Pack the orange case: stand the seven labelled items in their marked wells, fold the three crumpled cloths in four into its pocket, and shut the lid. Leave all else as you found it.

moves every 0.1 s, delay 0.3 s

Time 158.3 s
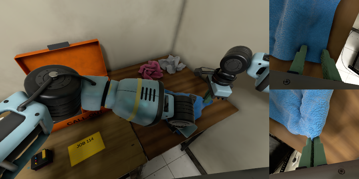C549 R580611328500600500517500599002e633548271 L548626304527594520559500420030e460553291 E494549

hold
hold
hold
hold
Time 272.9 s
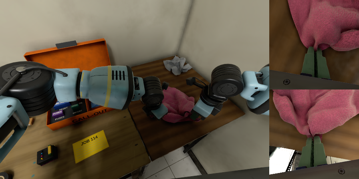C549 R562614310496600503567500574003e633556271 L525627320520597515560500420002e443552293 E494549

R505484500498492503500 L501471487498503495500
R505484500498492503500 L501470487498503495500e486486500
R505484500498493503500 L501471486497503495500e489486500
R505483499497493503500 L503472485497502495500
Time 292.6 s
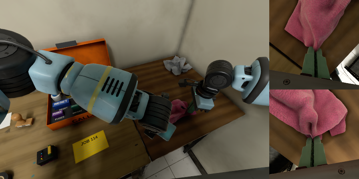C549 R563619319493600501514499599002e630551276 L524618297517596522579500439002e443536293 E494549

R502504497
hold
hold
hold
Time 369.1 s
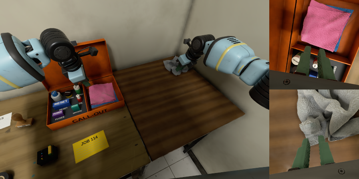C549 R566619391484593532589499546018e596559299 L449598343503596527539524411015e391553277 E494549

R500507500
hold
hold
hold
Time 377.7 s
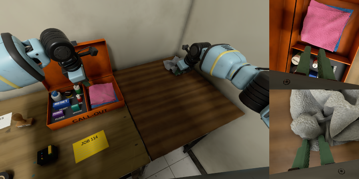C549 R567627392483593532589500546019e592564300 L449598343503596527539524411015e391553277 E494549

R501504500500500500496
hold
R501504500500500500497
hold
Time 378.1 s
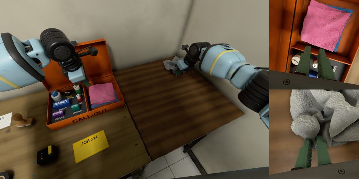C549 R567627392483593532589500546006e591564300 L449598343503596527539524411015e391553277 E494549

hold
hold
R501505500499500499497
hold
R502504500500500500500
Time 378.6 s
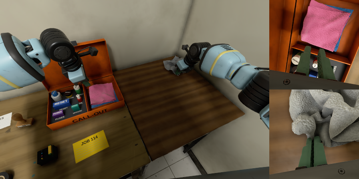C549 R567627392483593532589500546002e591564300 L449598343503596527539524411015e391553277 E494549

R502504500500500500504
hold
hold
hold
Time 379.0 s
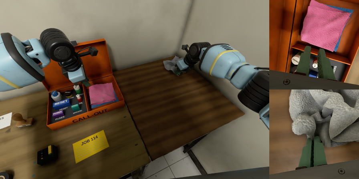C549 R567627392483593532589500546002e591564300 L449598343503596527539524411015e391553277 E494549

hold
R498497496
R494493492
R490487489499499500500
R488483485
R485482483498500499500
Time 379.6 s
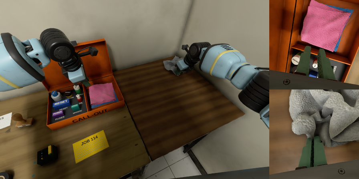C549 R567626392484594532589500546002e592564299 L449598343503596527539524411015e391553277 E494549

R482484482
R479489481498500499500
R478494481497501499500
R476497482
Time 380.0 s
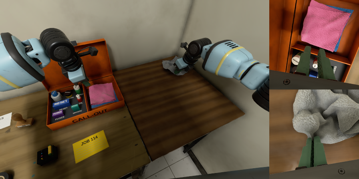C549 R562620386485594530589500546002e599561297 L448597343503596527539524411015e391553277 E494549

R475498482498501500500e499496501
R476500481497501499500
R476499481497502499500
R476500481497502499500
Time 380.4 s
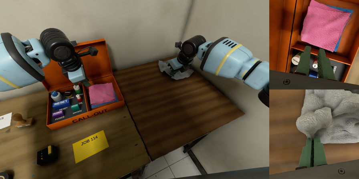C549 R552616378486595528589500545002e601560296 L448598343503596527539524411015e391553277 E494549

R476499482497502499500
R476499482497501499500
R476499481497501499500
R478499480497501499500
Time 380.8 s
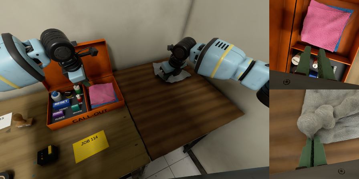C549 R542616369489596525590500543002e599559297 L448598343503596527539524411015e391553277 E494549

R478499479497501499500
R480500477496501499500e493497504
R481500476496501499500
R483499475497501499500
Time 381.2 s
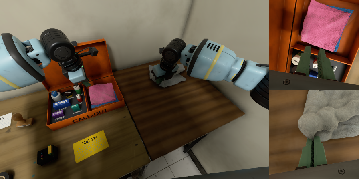C549 R532615361491597521591500541002e596559299 L448598343503596527539524411015e391553277 E494549

R484499473497501499500
R486500472496500498500
R487500472496500498500
R488500472496500499500
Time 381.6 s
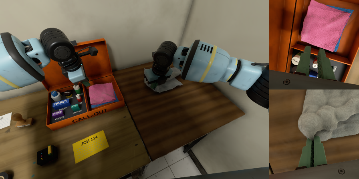C549 R523614350493598516592500540002e593558300 L449597343503596527539524411015e391553277 E494549

R490501471496499499500
R492500470496498498500
R495500469496497498500e500498500
R499500469496497498500
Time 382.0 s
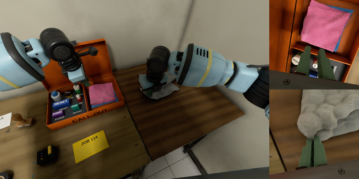C549 R518614338495599511592500540002e592559300 L449597343503596527539524411015e391553277 E494549

R503500469495498498500
R507501470495498498500
R511500471496497499500
R513500471496496499500
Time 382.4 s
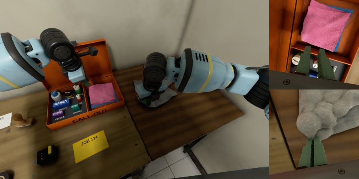C549 R516615325498600506590499543002e592560300 L448598343503596527539524411015e391553277 E494549

R513499472496496498500
R515499473496495498500
R518500475496494498500e516497494
R522500478496494498500e518495492
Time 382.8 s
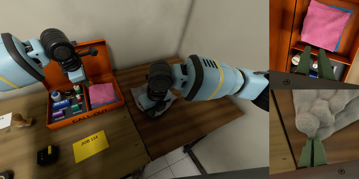C549 R520615312500600500588500547002e597561298 L448598343503596527539524411015e391553277 E494549

R524500482497494498500
R523500486497494498500
R521500489497495498500
R516499492498496499500
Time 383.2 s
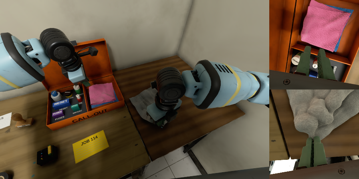C549 R528615301504600495584500554002e603560295 L449598343503596527539524411015e391553277 E494549

R511500494499497500500
R506500497
R502500500500499499500
hold
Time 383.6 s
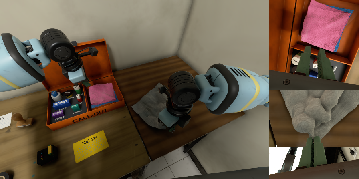C549 R537615296506599492580500561002e611559291 L448598343503596527539524411015e391553277 E494549

R499500500500500500500
hold
L501500500500501500517
L507500498499504500500
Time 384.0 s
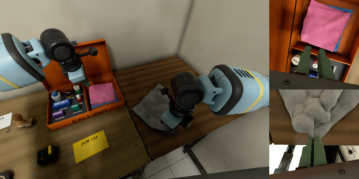C549 R538615296507599491579500562002e612559290 L448598343503596527539524411015e391553277 E494549

L515501496498508500500
L522501494498512500500
L527502493497515499500
L530502492496517499500
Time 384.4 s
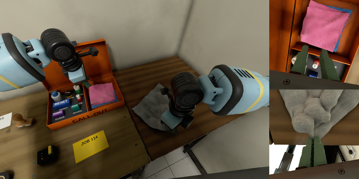C549 R538615296507599491579500562002e612559290 L450598343504596526537523410032e391553277 E494549

L530502491496518500500
L530501491497518500500
L530501491497517499500
L530501491496517499500
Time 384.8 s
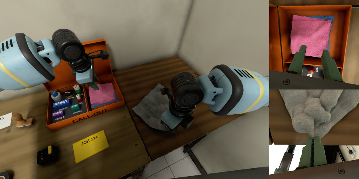C549 R538615296507599491579500562002e612559290 L461599340510597521517519403032e396554281 E494549

L530501492496517499500
L531501492496518500500e522498510
L530502491496518500500e523498510
L530502491497517500500e524499509
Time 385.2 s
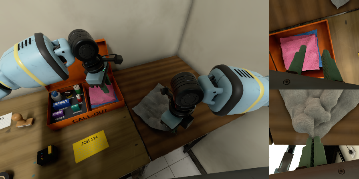C549 R538615296507599491579500562002e612559290 L474599336515598512490514401032e404555285 E494549

L530503491497517500500
L529506492497517500500
L527513493497517500500
L523520494497518500500
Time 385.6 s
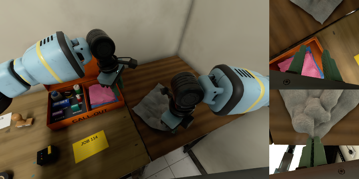C549 R538614296507599491579500562002e612559290 L487600332517599502465508407032e414554289 E494549

L520526496497517501500
L517527497498515501500
L514525497498513501500
L510520499499509501500
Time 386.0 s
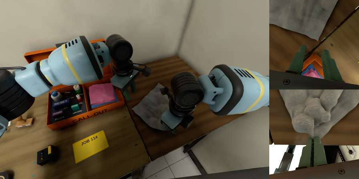C549 R538615296507599491579500562002e612559290 L499605329516598493441504419032e426557292 E494549

L507514499499506501500
L504506500
L501502500500501500500
L500500500
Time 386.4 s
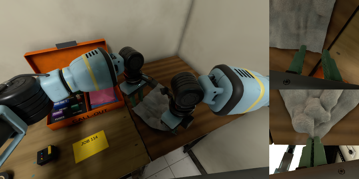C549 R538615296507599491579500562002e612559290 L505616328512598487427500432032e435562292 E494549

hold
hold
L500502500
L500506500
L501509500501500500500
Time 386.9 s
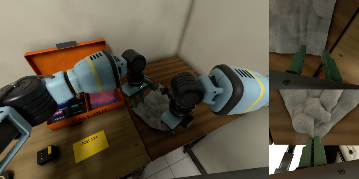C549 R538614296507599491579500562002e612559290 L506617328511598486425500434032e437562292 E494549

L501511500
L501512499
L501511499
L501508500
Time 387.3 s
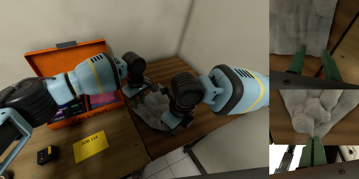C549 R538615296507599491579500562002e612559290 L506620328511599487425500434032e437564291 E494549

L500505500
L500503500
hold
L500500500
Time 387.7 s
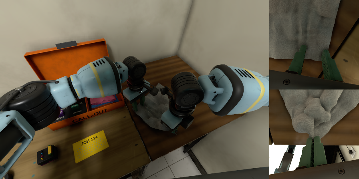C549 R538615296507599491579500562002e612559290 L507624328511599487425500434032e438566291 E494549

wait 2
L500501500
L500503500e500497501
L500504500e500498501
L500503500
L500503500
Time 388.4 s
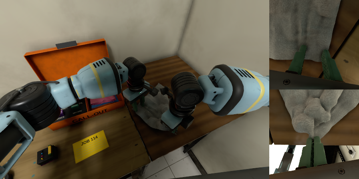C549 R538615296507599491579500562002e612559290 L507625328511599487425500434032e438566291 E494549

L500503500
L500504500
L500504500
L500504500
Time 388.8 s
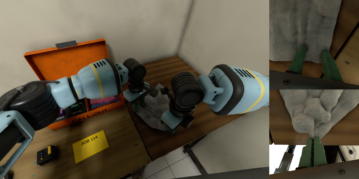C549 R538614296507599491579500562002e612559290 L507626328511599487425500434032e438566291 E494549

L500500500
hold
hold
hold
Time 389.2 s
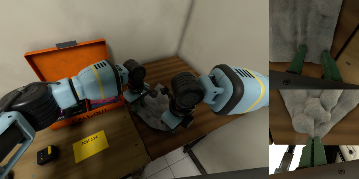C549 R538614296507599491579500562002e612559291 L507627328511599487425500434032e438566291 E494549

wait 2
L500501500500500500493
hold
L500502500
L500503500
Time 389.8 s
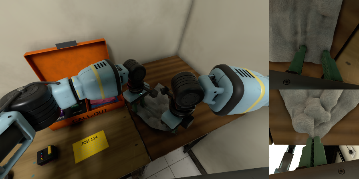C549 R538614296507599491579500562002e612559290 L507627328511599487425500434032e438566291 E494549

L500503500500500500493
L500504500
hold
hold
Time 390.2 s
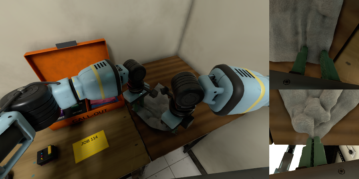C549 R538614296507599491579500562002e612559290 L507627328511599487425500434019e438567291 E494549

L500503500500500500494
hold
L500504499500500500495
hold
L500503500500500500497
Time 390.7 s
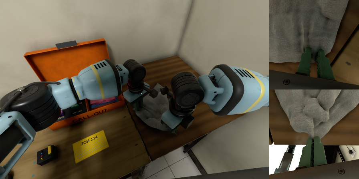C549 R538614296507599491579500562002e612559290 L507627328511599488425500434013e438567291 E494549

hold
L500504500
hold
L500504500500499500497
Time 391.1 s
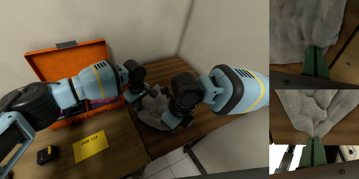C549 R538614296507599491579500562002e612559290 L507627328511599488425501434003e438567291 E494549

hold
L500503500
L500503500499500500504
hold
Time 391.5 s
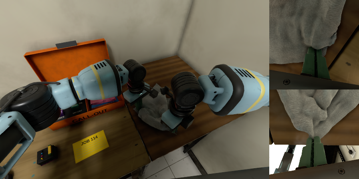C549 R538614296507599491579500562002e612559290 L507627328512599488425501434002e438567291 E494549

hold
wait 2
R502497500500498501500 L500497499500499500500
R505493501501496502500 L500489498499497500500
R508488501501494503500 L501479498498495500500
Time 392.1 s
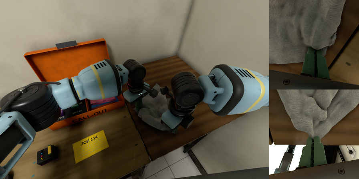C549 R538614296507599491579500562002e612559290 L507627328512598487425500434002e438567291 E494549

R510485500501492503500 L502472497498493500500
R511484500501491503500 L502469495497491500500
R512483501500490504500 L502470493496490500500
R514482502500490504500 L504471491496489499500
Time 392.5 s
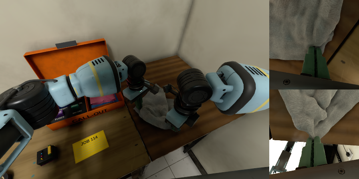C549 R541610296504600493574502567002e615557288 L507621327513598486429499430002e437565291 E494549

R515481503500490504500 L505472489497489499500e494487502
R516480503500489504500 L506473486496488499500
R517479503500489504500 L507474485496488498500
R517479503500489504500 L508475483496487498500
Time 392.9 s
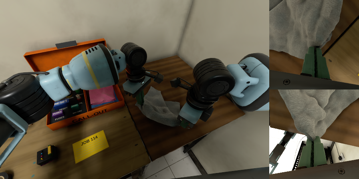C549 R547603296499600494563505577002e622553283 L508608324516597484441496420002e435560292 E494549

R517479503499488504500 L508475483496486498500
R518479504499488504500 L508475483496486498500
R518479504498489503500 L508476482495486497500
R517480503498489503500 L509477481495485497500
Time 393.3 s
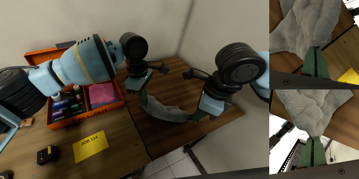C549 R554594298494600493549509587002e629549276 L512596317522596482457493410002e433556292 E494549

R516481502498489503500 L510479481496485497500e495493500
R515483501498489503500 L511481480496486497500e495493500
R514484500498489503500 L512483479495486497500
R514486499498490503500 L513484478495486497500
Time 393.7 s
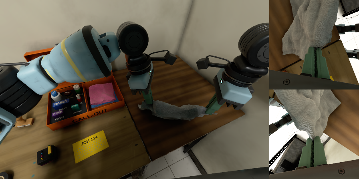C549 R561585299490599489532514594002e634546270 L515586309529594482477488403002e430554292 E494549

R513486499498490503500 L513485477496486497500
R513488499497490503500 L514487476496486496500
R512488498497490502500 L515488475495486496500
R512488498497490502500 L515489475495486496500
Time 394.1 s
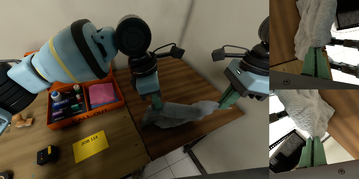C549 R568578299488598484516518597002e637544266 L521579300537591483497483402002e429552293 E494549

R512489498497490502500 L514489476495486496500
R512489498497490502500 L514488476495486496500
R512489498497490502500 L514488476496486496500e505492501
R511490498497491502500 L513490478496487496500
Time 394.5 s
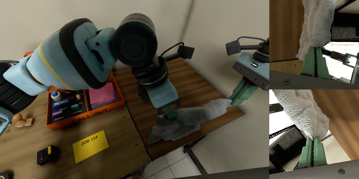C549 R573572298487597478501522597002e638543264 L527573289546588486517476404002e430552293 E494549

R509491498498493501500 L511491481496489497500
R507493499498494501500 L509493486497492498500
R505495499499496501500 L506495490498494498500
R502498499499498500500 L503498495499497499500
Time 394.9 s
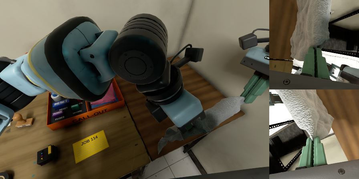C549 R578568297487595472486526595002e639543263 L533569279553584491534469411002e432549293 E494549

hold
R500500501
hold
R500500500
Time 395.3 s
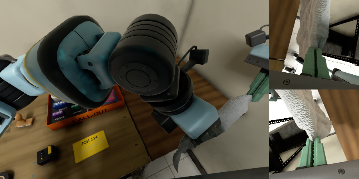C549 R580566297488595470481528594002e639543263 L535567275555583493539466415002e434548293 E494549

hold
hold
hold
hold
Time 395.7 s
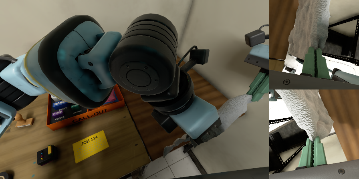C549 R580566297488595470481528594002e638543263 L535567275555583492539466415002e434548293 E494549

hold
hold
hold
hold
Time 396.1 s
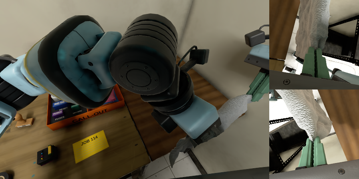C549 R580566297488595470481528594002e639543263 L535567275555583492539466415002e434548293 E494549

hold
hold
hold
hold
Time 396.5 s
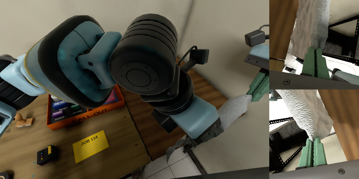C549 R580566297488595470481528594002e639543263 L535567275555583492539466415002e434548293 E494549

hold
hold
hold
hold
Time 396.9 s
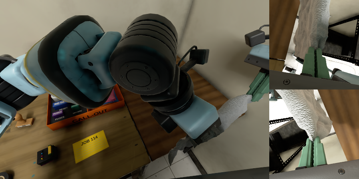C549 R580566297488595470481528594002e639543263 L535567275555583492539466415002e434548293 E494549

hold
hold
hold
hold
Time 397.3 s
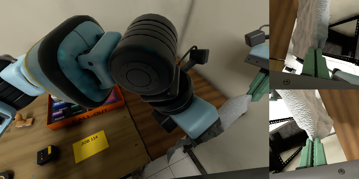C549 R580566297488595470481528594002e639543263 L535567275555583492539466415002e434548293 E494549

hold
hold
hold
hold
